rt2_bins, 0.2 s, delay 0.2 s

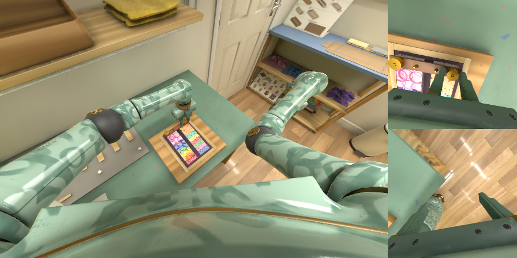R 438 -457 118, 0 0 -100, 0 -100 0, 110. L 504 -2 73, 0 1 -100, 52 -85 -1, 31. Base. Camera 109 -7 637, 51 -6 -86, -11 -99 0

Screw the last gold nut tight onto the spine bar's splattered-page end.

0 128 128 128 128 128 128 0 128 128 128 128 128 138 184 128 128 128
